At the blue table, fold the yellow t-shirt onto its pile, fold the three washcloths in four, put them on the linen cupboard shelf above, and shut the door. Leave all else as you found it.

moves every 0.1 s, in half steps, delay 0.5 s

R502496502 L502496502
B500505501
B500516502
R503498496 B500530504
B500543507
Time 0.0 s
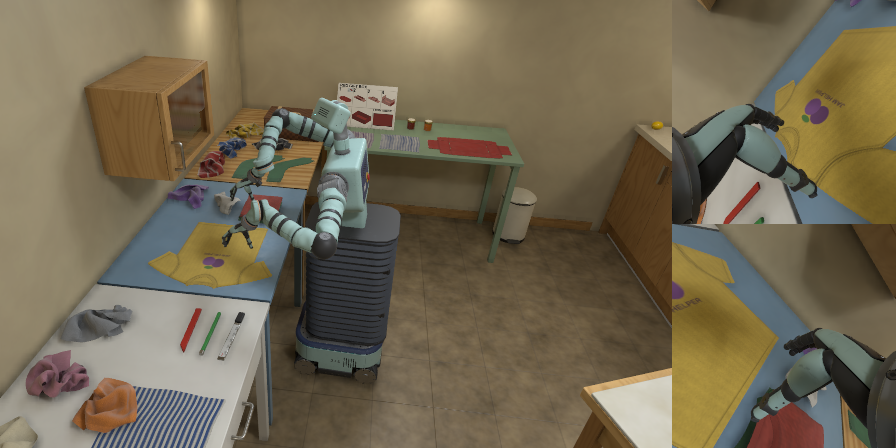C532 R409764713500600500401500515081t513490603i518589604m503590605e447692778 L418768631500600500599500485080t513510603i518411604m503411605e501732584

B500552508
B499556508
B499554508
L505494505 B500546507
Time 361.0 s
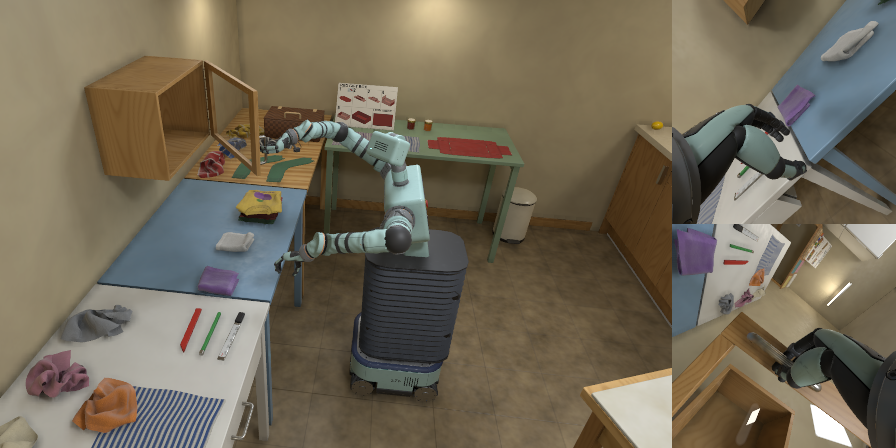C532 R435692689402518500500500400000t512542601i518543604m504537602e515703772 L468776602479598503597521487042t513488605i518433605m504433605e560709565

R498496488i498479488 B496494501
R498496488 B497495500
R498496488 B497495500
R499496490 B497495500
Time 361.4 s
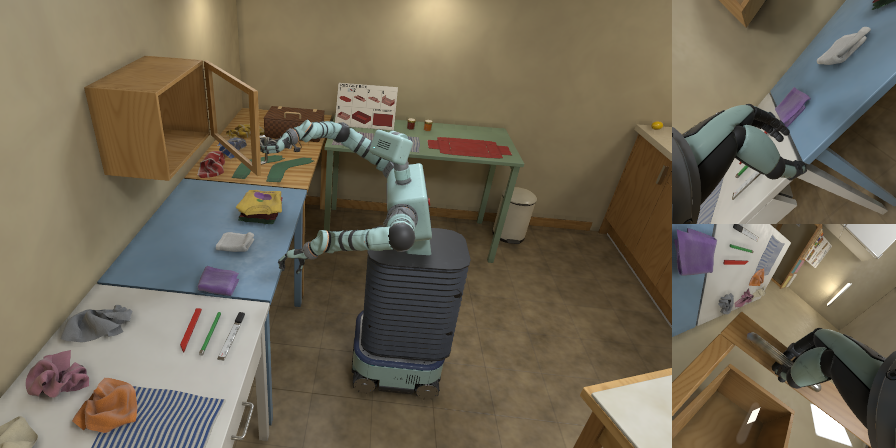C532 R435692689402518500500500400000t512542601i518543604m504537602e516703771 L471775606479598503597521487042t513488605i518433605m504433605e563709569

R503496492 B497496500
R503496494 B497497500
R503496492 B498497500
R503496492 B499497500
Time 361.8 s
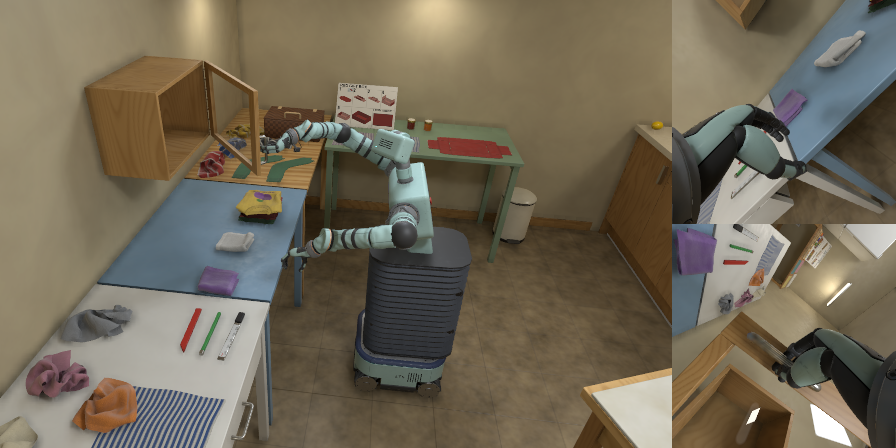C532 R435692689402518500500500400000t512543601i518543604m504537602e517703770 L473775609479598502597521487042t513488605i518433605m504433605e566709571

B499498500
hold
R506496499
hold
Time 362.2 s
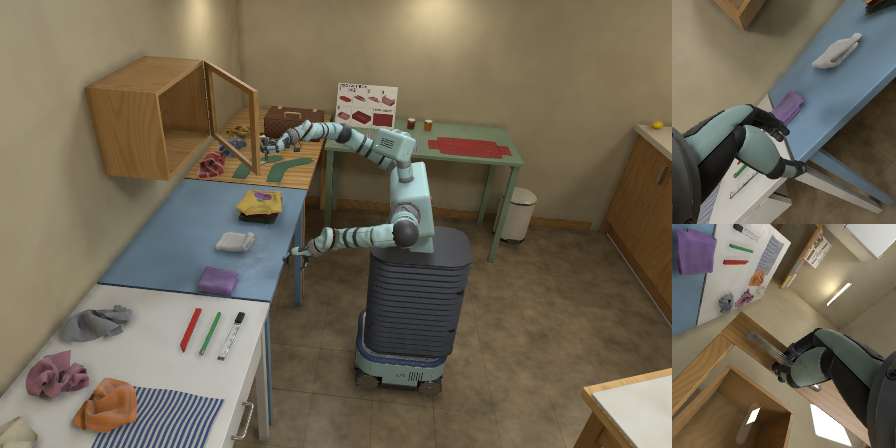C532 R435692689402518500500500400000t512543601i518543604m504537602e518703770 L474775610479598503597521487042t513488605i518433605m504433605e567709573

hold
Rt505524484
hold
hold
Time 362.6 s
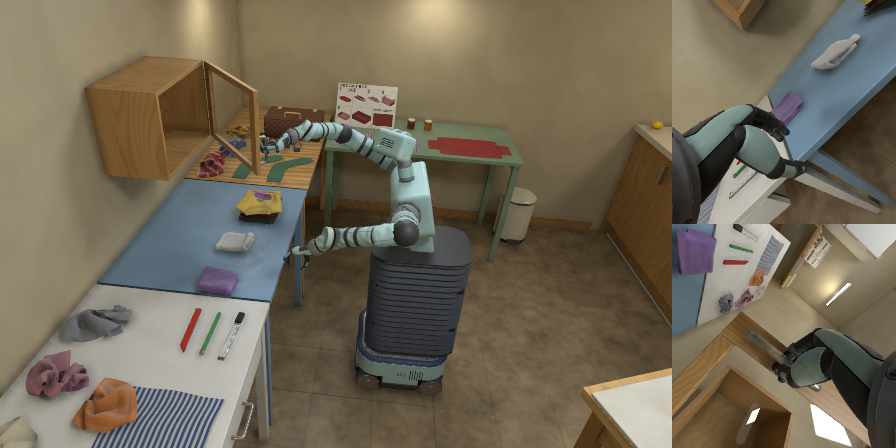C532 R435692689402518500500500400000t512543601i518543604m504536601e518703769 L475776611479598503597521487042t513488605i518433605m504433605e568709574

Rt505525483i498479488
R512496500
R516498500
R522498505
R527496510500498500500
R532496514500496500500
R536496519500494500500
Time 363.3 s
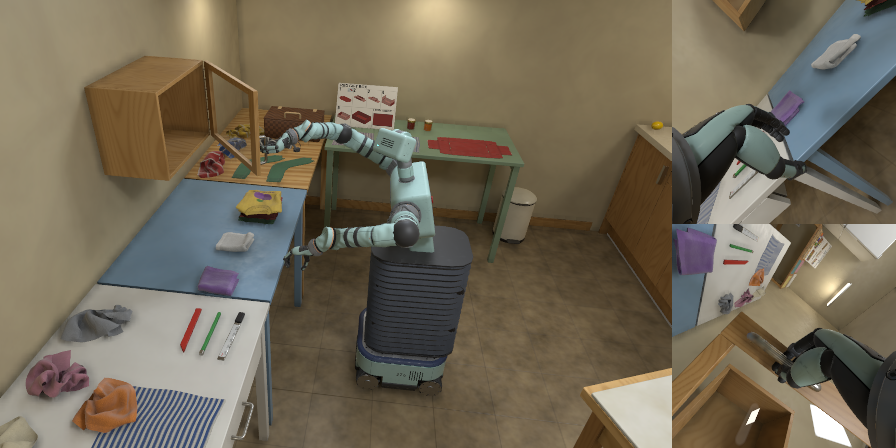C532 R435692689402518500500500400000t512543601i518543604m504535601e518703769 L475776611479598503597521487042t513488605i518433605m504433605e568709574

R541496524500492500500
R545496528500492500500
R546496532502492500500m500497499
R548496535502490500500
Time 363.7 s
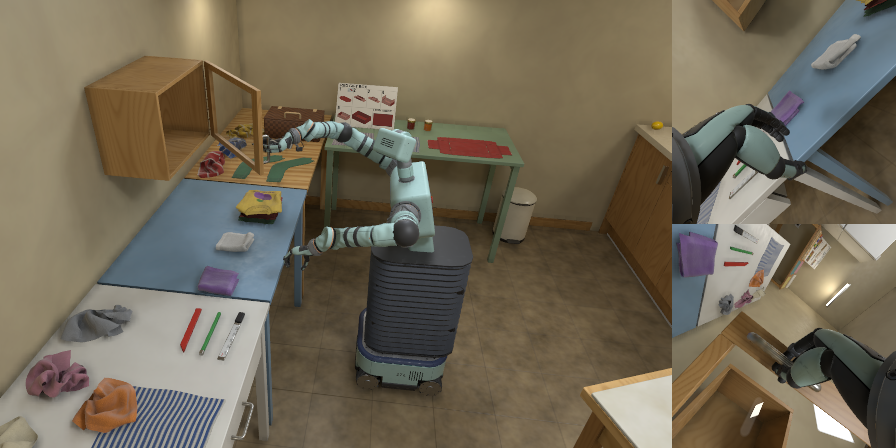C532 R438692692402517499501500400000t512543601i518543604m504535601e519703772 L475776611479598503597521487042t513488605i518433605m504433605e568709574

R548496537500490500500
R545496538500490500500
R545496540500490500500
R545496540500492500500
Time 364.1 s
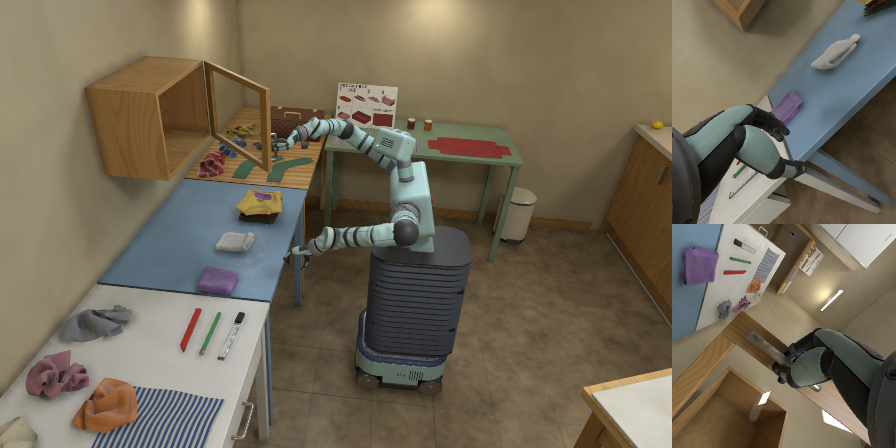C532 R445692698402517494506500400000t512543601i518543604m504534599e522704782 L475776611479598503597521487042t513488605i518433605m504433605e568709574

R543496542500492500500
R541496544500490500500
R541496544500490500500
R538496545502490500500
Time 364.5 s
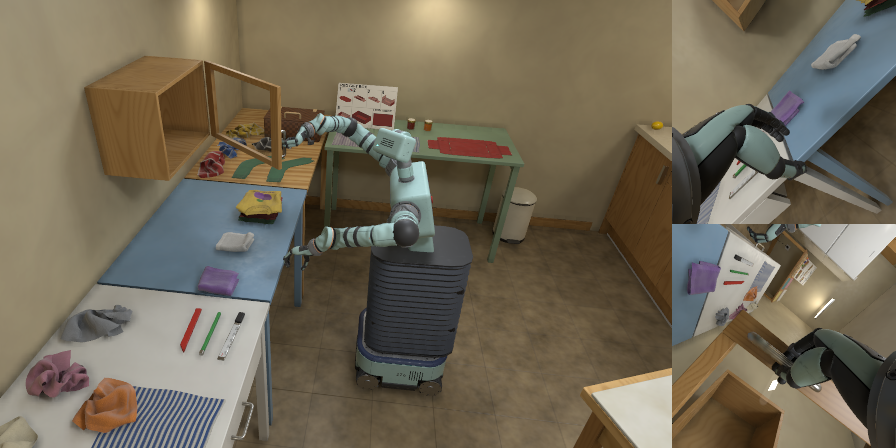C532 R453692707402517487513500401000t512542601i518543604m504533599e527704794 L475776611479598503597521487042t513488605i518433605m504433605e568709574

R536496547502490500500
R536496547500492500500
R534496549500492500500
R532496549500490500500
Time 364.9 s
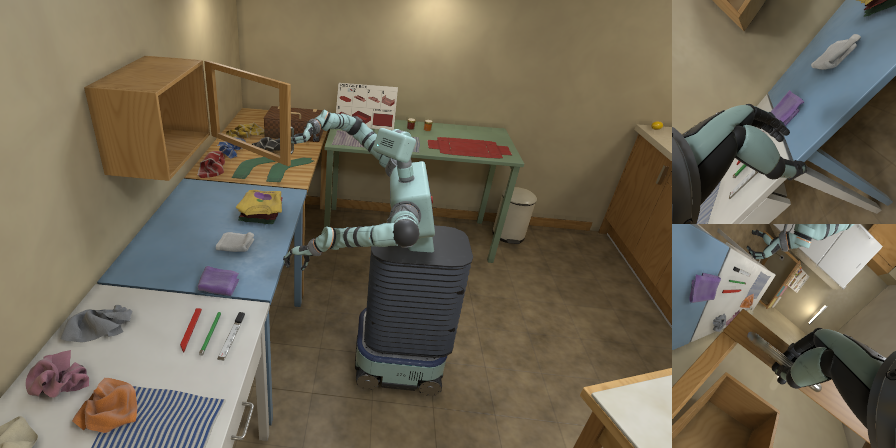C532 R460692717404517480520500402000t512542601i518543604m504533599e533707804 L475776611479598503597521487042t513488605i518433605m504433605e568709574

R530496550500490500500
R529496552500492500500
R527496552500492500500
R525496552500490500500
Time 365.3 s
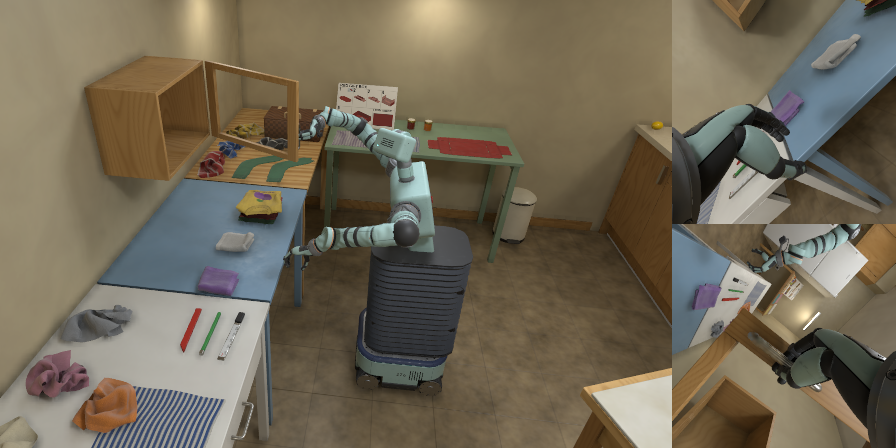C532 R466692727405518474526500404000t512542601i518543604m504533599e540711813 L475776611479598503597521487042t513488605i518433605m504433605e568709574

R525494554502492502500
R523494554500492502500
R521494555500492500500
R519496555500492500500
